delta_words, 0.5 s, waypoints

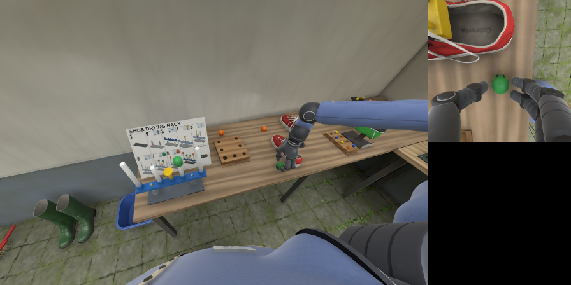R 400 720 487, 0 100 -1, 17 -1 -98, 44, tips 0 -34 177, 15 32 178, -15 33 178. Base. Head -10 47. Camera 766, 0 74 67, 100 1 0

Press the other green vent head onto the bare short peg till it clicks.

R down 10 tipaway 0 close 18t500510500i500489500m500491500 B500500500
